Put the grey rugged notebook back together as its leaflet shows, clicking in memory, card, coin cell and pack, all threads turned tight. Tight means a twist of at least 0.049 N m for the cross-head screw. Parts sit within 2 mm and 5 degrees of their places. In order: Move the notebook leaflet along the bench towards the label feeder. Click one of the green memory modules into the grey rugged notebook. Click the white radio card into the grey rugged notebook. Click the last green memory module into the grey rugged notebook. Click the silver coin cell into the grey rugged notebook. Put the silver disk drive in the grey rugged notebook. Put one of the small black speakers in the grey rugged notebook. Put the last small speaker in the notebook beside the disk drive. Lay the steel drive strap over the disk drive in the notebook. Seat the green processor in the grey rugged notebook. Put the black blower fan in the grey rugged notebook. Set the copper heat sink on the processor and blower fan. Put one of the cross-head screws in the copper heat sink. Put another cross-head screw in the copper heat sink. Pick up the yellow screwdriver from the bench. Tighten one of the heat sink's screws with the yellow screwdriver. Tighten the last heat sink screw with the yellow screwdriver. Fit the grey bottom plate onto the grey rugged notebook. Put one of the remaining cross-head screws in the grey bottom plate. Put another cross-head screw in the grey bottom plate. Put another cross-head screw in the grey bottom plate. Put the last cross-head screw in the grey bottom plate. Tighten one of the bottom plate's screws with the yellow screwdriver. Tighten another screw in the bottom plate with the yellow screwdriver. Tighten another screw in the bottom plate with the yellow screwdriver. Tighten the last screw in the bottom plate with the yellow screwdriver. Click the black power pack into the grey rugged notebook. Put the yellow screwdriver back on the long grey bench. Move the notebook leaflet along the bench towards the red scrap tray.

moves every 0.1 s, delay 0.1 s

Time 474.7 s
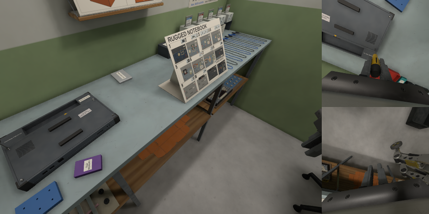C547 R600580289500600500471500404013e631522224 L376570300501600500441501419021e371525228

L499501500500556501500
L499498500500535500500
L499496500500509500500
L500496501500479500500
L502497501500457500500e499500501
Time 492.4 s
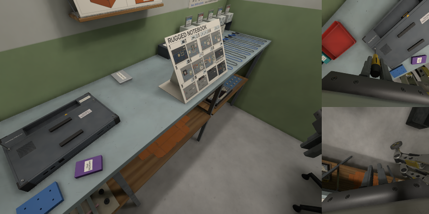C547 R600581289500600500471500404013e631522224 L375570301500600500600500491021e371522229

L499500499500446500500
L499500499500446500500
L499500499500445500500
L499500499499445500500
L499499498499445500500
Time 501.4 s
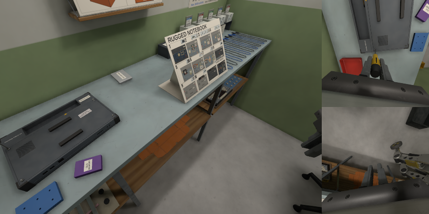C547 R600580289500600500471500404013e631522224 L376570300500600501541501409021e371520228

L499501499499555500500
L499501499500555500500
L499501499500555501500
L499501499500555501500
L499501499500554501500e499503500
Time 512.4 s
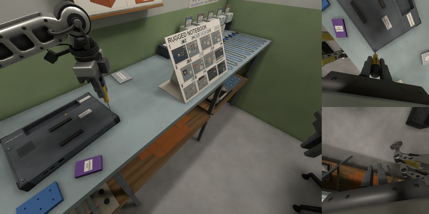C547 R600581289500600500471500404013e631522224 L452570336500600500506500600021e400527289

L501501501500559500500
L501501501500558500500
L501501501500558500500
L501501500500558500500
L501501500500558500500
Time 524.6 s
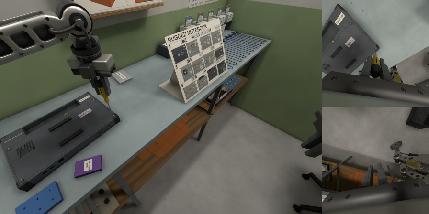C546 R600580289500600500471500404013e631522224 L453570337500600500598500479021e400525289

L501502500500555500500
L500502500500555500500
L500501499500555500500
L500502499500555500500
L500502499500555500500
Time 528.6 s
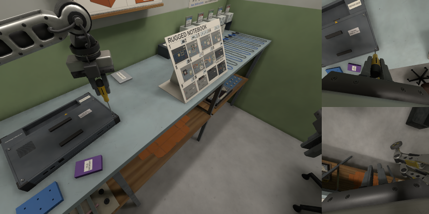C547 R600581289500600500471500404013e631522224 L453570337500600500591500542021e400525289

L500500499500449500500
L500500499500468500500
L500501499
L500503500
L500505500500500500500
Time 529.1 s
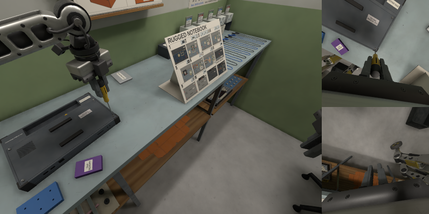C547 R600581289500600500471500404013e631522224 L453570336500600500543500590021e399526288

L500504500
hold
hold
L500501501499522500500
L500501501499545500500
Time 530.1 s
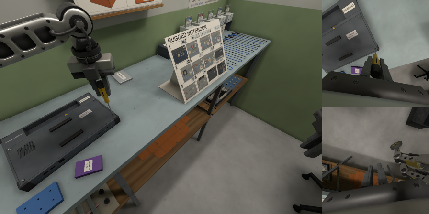C547 R600581289500600500471500404013e631522224 L453571337500600500600500509021e400526289

L501501500500555500500
L501501500500554500500e499498500
L501501500500554500500
L500501500500555500500
L500501499500555500500
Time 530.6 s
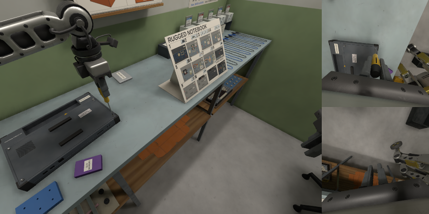C547 R600580289500600500471500404013e631522224 L453570336500600500561500420021e400525289

L500501499500555500500
L500502499500555500500
L500501499500555500500
L500501499500555500500
L499501500500555500500
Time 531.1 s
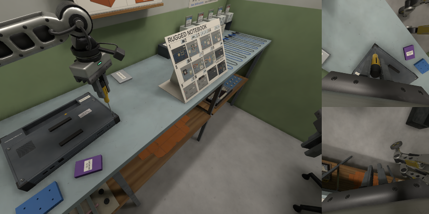C547 R600580289500600500471500404013e631522224 L454570336500600500463500407021e400526289

L499501500500554500500e498498499
L499501500500554500500
L499501500500555500500
L499501500500555500500
L499501500500555500500
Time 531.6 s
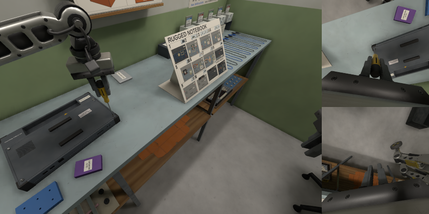C547 R600580289500600500471500404013e631522224 L453570336500600500402500482021e399525288

L499501500500555500500
L499501500500551500500
L500498500500532500500
L500496500500508500500
L501495500500479500500
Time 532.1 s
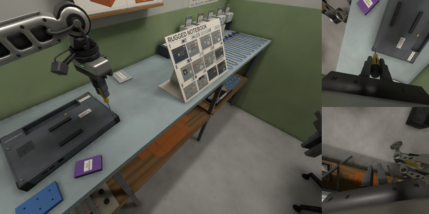C547 R600580289500600500471500404013e631522224 L453570335500600500418500557021e399526288

L501497500500457500500e501497502
L501499500500447500500
L501500500500445500500
L501500500500446500500
L501500501500446500500
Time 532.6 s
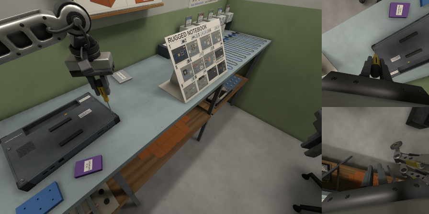C547 R600581289500600500471500404013e631522224 L453569335500600500402500478021e399525288

Re500501500 L501500501500445500500e501497500
L500500501500445500500
L500499501500445500500
L500500501500445500500
L500500501500446500500
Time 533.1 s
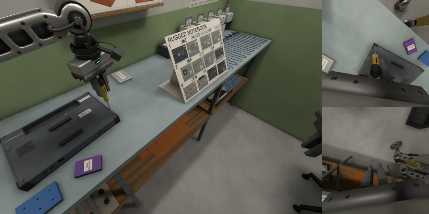C547 R600580289500600500471500404013e631522224 L453569336500600500467500406021e400524289

L500500501500446500500
L500500500500445500500
L500500500500445500500
L500500501500445500500e500498500
L499500501500445500500
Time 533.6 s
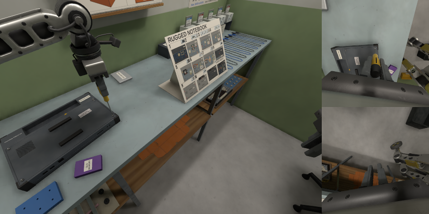C547 R600580289500600500471500404013e631522224 L453569336500600500563500422021e400525289

L499500500500446500500
L499500500500446500500
L499499500500445501500
L499500500500445501500
L499500500500445500500e500496499
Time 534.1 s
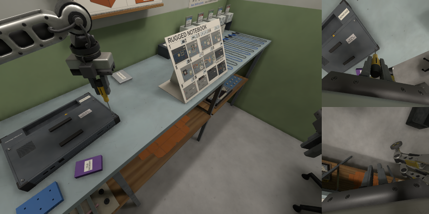C547 R600581289500600500471500404013e631522224 L453570337500600500599500513021e400525289

L499500499500445500500
L499499499500445500500
L500500499500449500500
L500500500500468500500
L500501500
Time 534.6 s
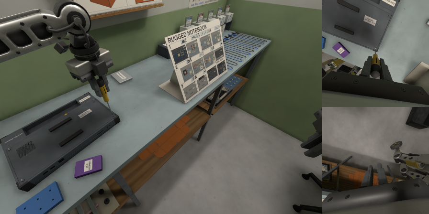C547 R600581289500600500471500404013e631522224 L453569336500600500547500588021e399524288

L500503500500498500500
L500505500
L500504500
hold
hold
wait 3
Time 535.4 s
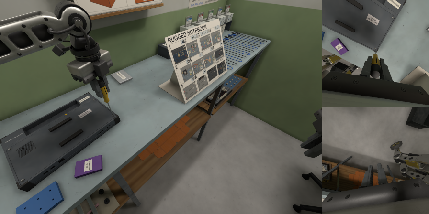C546 R600581289500600500471500404013e631522224 L453570336500600500543500590021e399525289

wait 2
L500499500
L500496500500502500500
L500495500500510500500
L500498500500519500500
L500500500500523500500
L500501500500521500500
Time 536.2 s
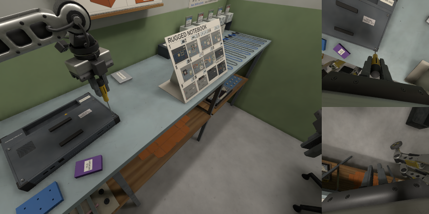C547 R600581289500600500471500404013e631522224 L453569336500600500559500581021e400524289

L500502500500513500500
L500503500
L500504500
L500504500
L500503500
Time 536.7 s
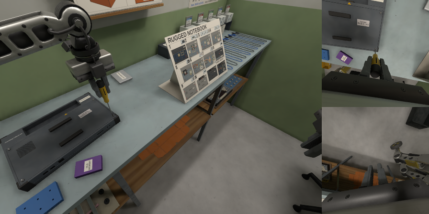C547 R600581289500600500471500404013e631522224 L453570336500600500571500570021e400525289

hold
hold
L500501501500523500500
L501501501500546500500
L501501501500555500500
L501501501500555500500
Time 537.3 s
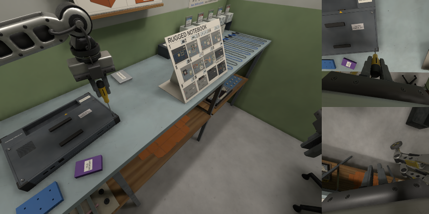C547 R600581289500600500471500404013e631522224 L453571337500600500590500544021e400525289

L501501501500555500500
L501501500500556500500
L501501500500556500500
L501501500500555500500
L501501500500555500500e499498500
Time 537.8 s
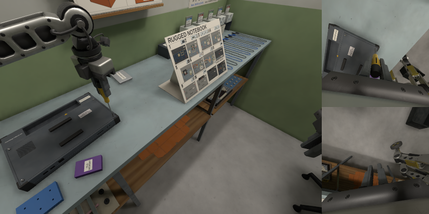C547 R600581289500600500471500404013e631522224 L453571337500600500584500445021e400526289

L500501499500556500500
L500501499500556499500
L500501499500555500500
L500501499500555500500
L500501500500556500500
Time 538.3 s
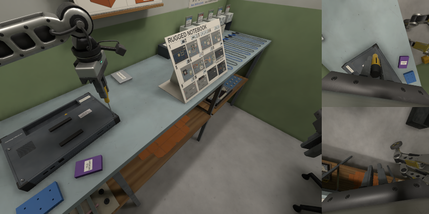C546 R600581289500600500471500404013e631522224 L454571336500600500506500400021e400525289

L499501500500556500500
L499501500500555500500
L499501500500555500500
L499501500500555500500
L499501500501555500500e499498500
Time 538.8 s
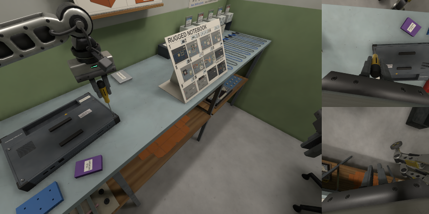C546 R600581289500600500471500404013e631522224 L453571336500600500412500452021e400526289

L499501500501556500500
L499501501500556500500
L499501501500552500500
L499498501501532500500
L500496500501508500500
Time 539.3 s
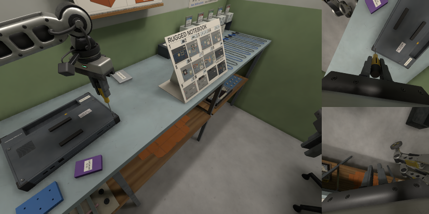C547 R600580289500600500471500404013e631522224 L453571336500600499413501549021e400525289

L501495500501480500500
L501497500500457500500
L501499500500447500500
L501500500500446500500e501497500
L501500500500446500500
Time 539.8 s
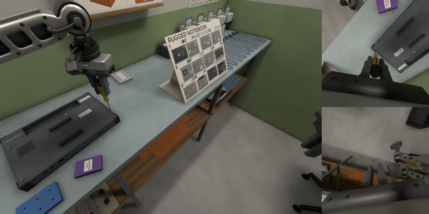C547 R600580289500600500471500404013e631522224 L453569336500600500400500509021e400525289

L501500501500445499500
L501500501500445499500
L500500501500445500500
L500500501500445500500
L500500501500446500500
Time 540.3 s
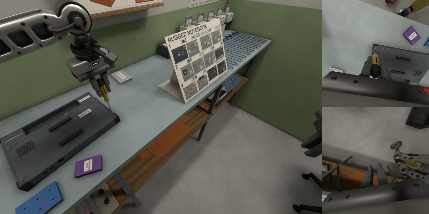C547 R600580289500600500471500404013e631522224 L454569336500600500432500427021e400525289

L500500501500446500500e500497500
L500500501500445500500
L500499501500445500500
L500500500500445500500
L500500500500445500500
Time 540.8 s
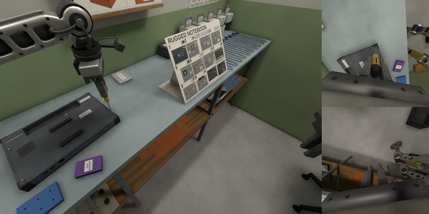C547 R600581289500600500471500404013e631522224 L453570337500600500537500407021e400525289

L499500500500446500500
L499499500500446500500
L499500500500445500500e500497499
L499500500500445500500
L499499500500445500500
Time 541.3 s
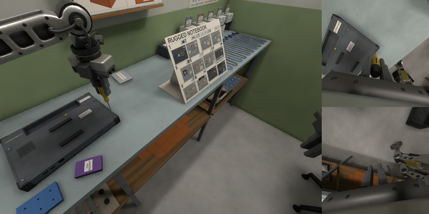C546 R600581289500600500471500404013e631522224 L453570337500600500598500482021e400524289

L499499500500445500500
L499501499500445500500
L499501499500446500500
L499500499499449500500
L500500499499468500500
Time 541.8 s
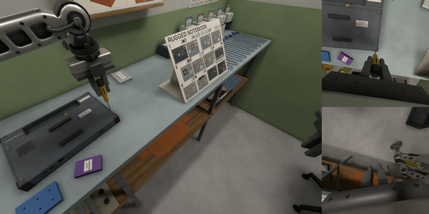C547 R600580289500600500471500404013e631522224 L453569336500600500574500567021e399524288

L500500500500488500500
L500503500
L500505500
L500504500
hold
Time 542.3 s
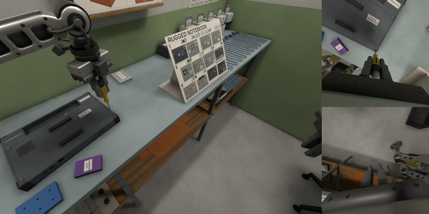C547 R600580289500600500471500404013e631522224 L453570336500600500543500590021e399525288

L500501500
hold
L500501500500504500500
L500501500500523500500
L501501501500544500500e501498501
L501501501500554500500
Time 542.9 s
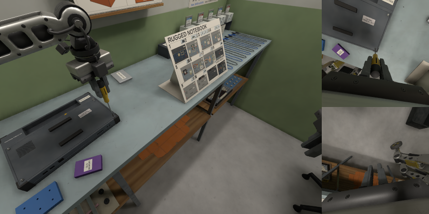C547 R600580289500600500471500404013e631522224 L453571336500600500562500578021e399525288

L501501501500555500500
L501501501500555500500
L501501501500556500500
L500501500500556500500
L500501500500556500500
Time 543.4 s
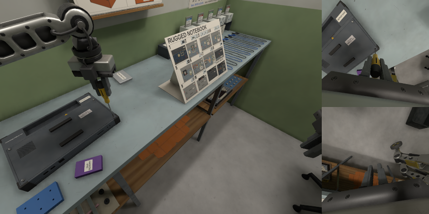C546 R600581289500600500471500404013e631522224 L453571337500600500599500487021e400525289

L500501500500556500500
L501501500500557500500
L501501500501557500500
L501501500501557500500
L500501500500557500500e499498500
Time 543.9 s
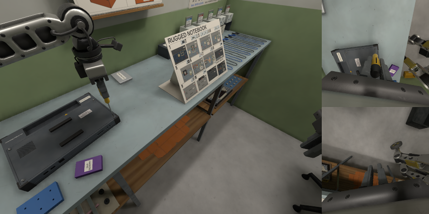C546 R600581289500600500471500404013e631522224 L453571336500600500549500413021e400526289

L500501500500554500500
L500501500501535500500
L500501500501515500500
hold
hold
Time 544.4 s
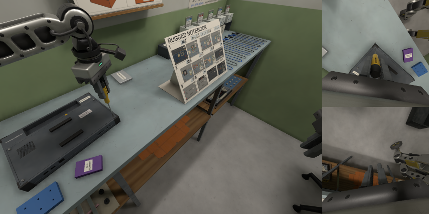C546 R600581289500600500471500404013e631522224 L454571336500600500481500402022e400525289

L500501500500520500500
L500501500500537500500
L500501500501529500500
hold
L500501501
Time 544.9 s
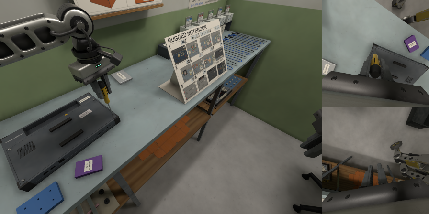C546 R600581289500600500471500404013e631522224 L454571336500600500448500414024e400525289

hold
L500501501500501500500
hold
L500501501501500500500
L500500501501493500500
L500499501501487500500
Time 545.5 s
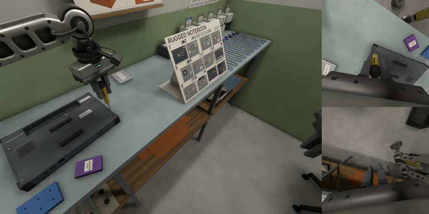C546 R600581289500600500471500404013e631522224 L454571336500600500449500414024e400525289

L500497501500489500500
L500493500500495500500
L498487501501494500500
L496483503501488500500
L493484506500474500500
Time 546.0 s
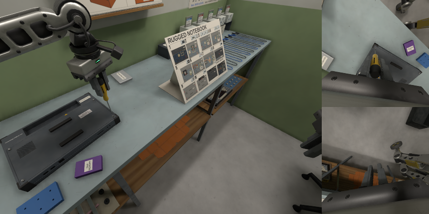C547 R600581289500600500471500404013e631522224 L453567336500600501465501406024e400524289

L489489509499461500500
L486494512500451500500
L484498513500446500500e499496499
L483500513500444500500e500495500
L483500513500443500500
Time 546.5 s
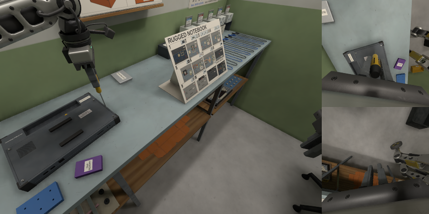C547 R600581289500600500471500404013e631522224 L447563341500600500535500406024e400522289

L484500514501442500500
L484500514501442501500
L484501513500443500500
L484500513500443500500
L484500513500443500500
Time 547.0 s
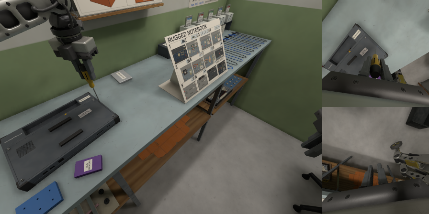C547 R600580289500600500471500404013e631522224 L437563349500600500600500496024e400520289

L484500513500443500500
L484500513500443500500
L484500513500443500500
L485501513500446501500
L486503512500452501500
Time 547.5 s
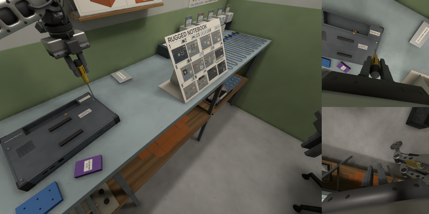C547 R600580289500600500471500404013e631522224 L429563356500600500552500585024e402520290

L490506508500464500500
L493509505500477500500
L496509503500488500500
L499507501
L500504500
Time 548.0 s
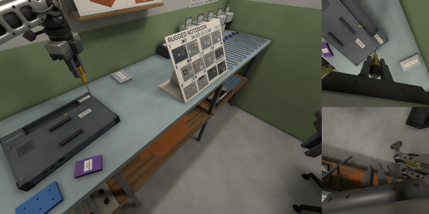C547 R600580289500600500471500404013e631522224 L425567360500600500506500600024e404522292

hold
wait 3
L500501499
L500503499
L500505500
L500506500
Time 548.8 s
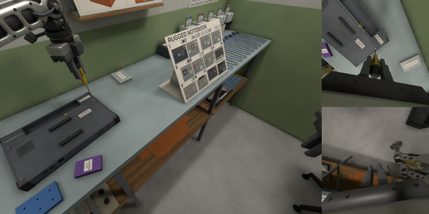C547 R600580289500600500471500404013e631522224 L425568360500600500506500600024e403522291

L500505500
L500503500
L500502500
hold
hold
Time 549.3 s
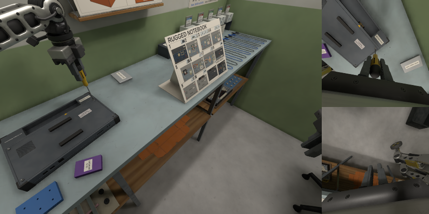C547 R600580289500600500471500404013e631522224 L425570360500600500506500600024e403523291

hold
L500501500500524500500
L500501501500548500500
L500501501500557500500
L501501501500557500500
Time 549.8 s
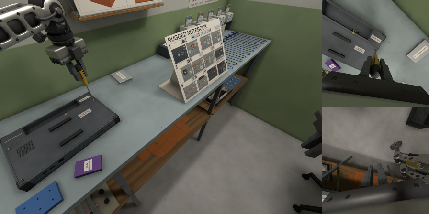C547 R600580289500600500471500404013e631522224 L425570360500600500549500587024e403523291

L501501501500558500500
L501501501500558500500e500496499
L501501501500558500500
L501501501500558500500
L501501500500557500500
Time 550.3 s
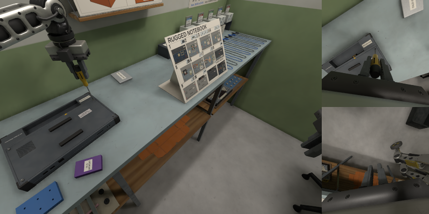C546 R600581289500600500471500404013e631522224 L425570360500600500600500498024e404522292

L501501500500557499500
L501501500500558499500
L501501500500558500500
L501501499500558500500
L500501499500558500500
